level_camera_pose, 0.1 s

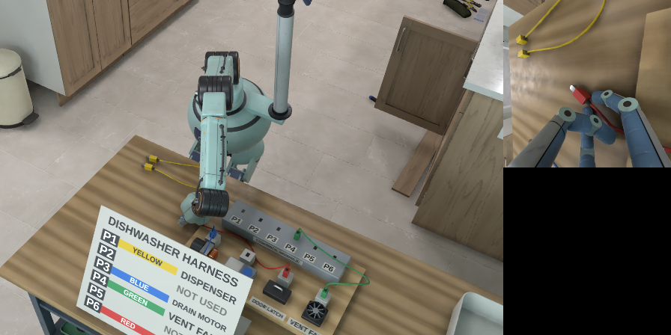R -79 1313 1045, -29 81 51, 40 58 -71, 26, tips 0 28 102, 15 8 147, -15 9 147. Base. Camera 1333, 6 72 69, 100 -9 0
R480828511471581551540558429026t500500500i500500500m500500500 B500500500

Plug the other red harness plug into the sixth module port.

R480828511471581551540558429008t500500499i481489488m519489488
